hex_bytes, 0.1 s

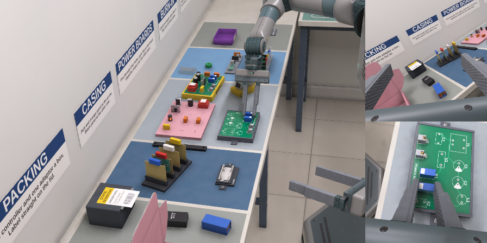R 185 1072 1770, -14 84 -52, -96 0 27, 28. L 254 834 1042, -77 7 64, 63 29 73, 128. Base. Camera 1871, -4 53 85, 100 7 0

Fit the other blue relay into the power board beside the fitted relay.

7F4801819800800800FFA800800800800800800000800800800
